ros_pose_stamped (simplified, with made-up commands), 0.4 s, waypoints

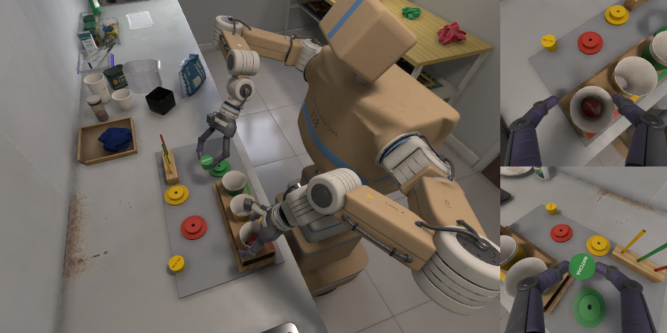R 472 -58 979, 61 37 -70, 52 -85 0, 35, tips 0 -28 146, 0 23 147. L 432 215 958, 42 -29 -86, -58 -82 -1, 85, tips 0 53 146, 0 -48 147. Base. Camera 531 510 1614, -21 -60 -77, -94 33 0
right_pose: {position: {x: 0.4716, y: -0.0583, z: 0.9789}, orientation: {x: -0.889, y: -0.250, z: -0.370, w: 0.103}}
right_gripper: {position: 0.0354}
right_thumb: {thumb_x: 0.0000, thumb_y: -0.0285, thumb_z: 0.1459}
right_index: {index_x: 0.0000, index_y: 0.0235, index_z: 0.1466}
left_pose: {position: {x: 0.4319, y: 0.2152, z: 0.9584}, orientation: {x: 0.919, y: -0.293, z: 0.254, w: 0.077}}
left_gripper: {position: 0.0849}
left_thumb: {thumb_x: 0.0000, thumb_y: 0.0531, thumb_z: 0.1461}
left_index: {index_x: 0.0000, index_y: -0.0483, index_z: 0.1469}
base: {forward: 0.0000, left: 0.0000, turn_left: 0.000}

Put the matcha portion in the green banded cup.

right_pose: {position: {x: 0.4238, y: 0.0048, z: 0.9963}, orientation: {x: -0.874, y: -0.299, z: -0.363, w: 0.123}}
right_gripper: {position: 0.0208}
right_thumb: {thumb_x: 0.0000, thumb_y: -0.0233, thumb_z: 0.1448}
right_index: {index_x: 0.0000, index_y: 0.0166, index_z: 0.1443}
left_pose: {position: {x: 0.5304, y: 0.2077, z: 0.9483}, orientation: {x: 0.924, y: -0.248, z: 0.280, w: 0.072}}
left_gripper: {position: 0.0815}
left_thumb: {thumb_x: 0.0000, thumb_y: 0.0493, thumb_z: 0.1461}
left_index: {index_x: 0.0000, index_y: -0.0488, index_z: 0.1469}
